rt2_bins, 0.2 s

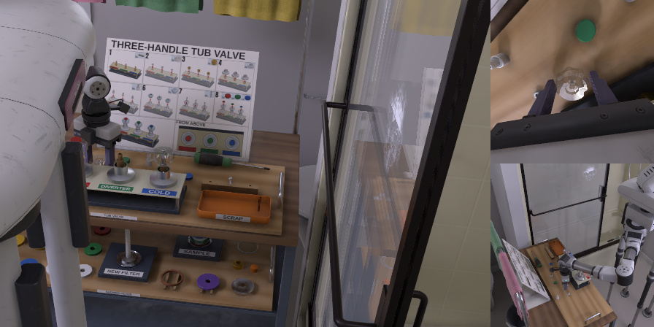R 700 -128 873, 0 1 -100, -53 -85 0, 56. Base. Camera -644 -339 1700, 85 -10 -52, -8 -99 7

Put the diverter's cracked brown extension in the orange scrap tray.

0 128 128 133 128 128 128 124 128 128 128
